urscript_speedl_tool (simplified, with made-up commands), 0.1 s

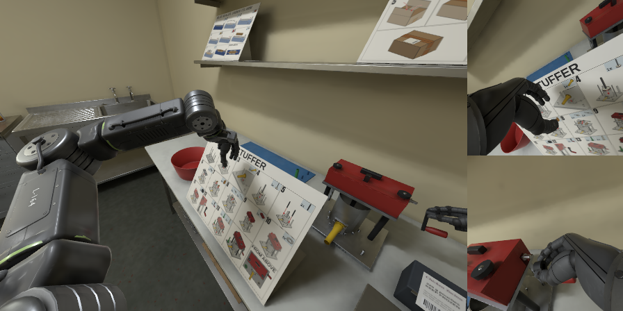R 590 395 311, -54 52 66, 81 9 59, 13, tips 13 25 104, 21 49 105, 5 51 105, -9 36 47, -18 35 42. L -14 278 424, 0 100 0, -50 -1 -87, 36, tips 13 -15 104, 20 -64 106, 5 -64 105, -8 -34 55, -18 -33 50. Base. Head 30 31. Camera 600, 0 52 85, 100 0 0

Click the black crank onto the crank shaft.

right: speedl(in_tool([0.017, 0.044, 0.019, 0.06, 0.39, 0.33]), a=5)
right: rq_move(255)
right: set_thumb([0.000, 0.000, 0.000])
right: set_index([0.000, 0.000, 0.000])
right: set_middle([0.000, 0.000, 0.000])
right: set_ring([0.000, 0.000, 0.000])
right: set_little([0.000, 0.000, 0.000])
left: speedl(in_tool([0.000, 0.000, 0.000, 0.00, 0.00, 0.00]), a=5)
left: rq_move(139)
left: set_thumb([0.000, 0.000, 0.000])
left: set_index([0.000, 0.000, 0.000])
left: set_middle([0.000, 0.000, 0.000])
left: set_ring([0.000, 0.000, 0.000])
left: set_little([0.000, 0.000, 0.000])
set_base([0.000, 0.000, 0.00])
set_head([0.00, 0.00])
